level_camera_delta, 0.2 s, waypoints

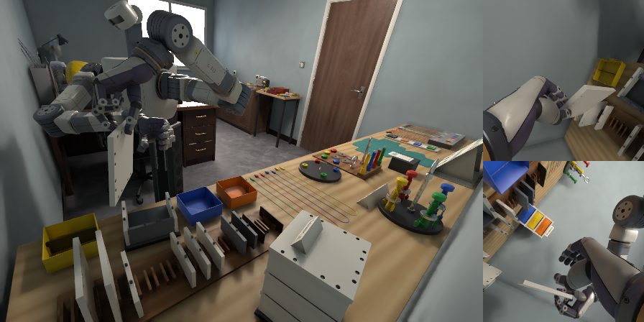R -232 256 582, 14 -1 -99, 99 1 14, 27, tips 15 26 125, 21 68 125, 4 68 125, -12 69 122, -28 71 109. L -239 158 433, 8 93 -37, 98 0 21, 5, tips 15 -34 125, 21 -55 124, 4 -54 124, -10 -40 66, -21 -39 59. Base. Camera 1314, 4 44 90, 100 -8 0

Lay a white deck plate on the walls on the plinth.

R500500500500500500499t500500500i500500500m500500499r500500500l500500500 L514521540501508500495t500488497i499507497m501506497r500500500l500500500 B500500500
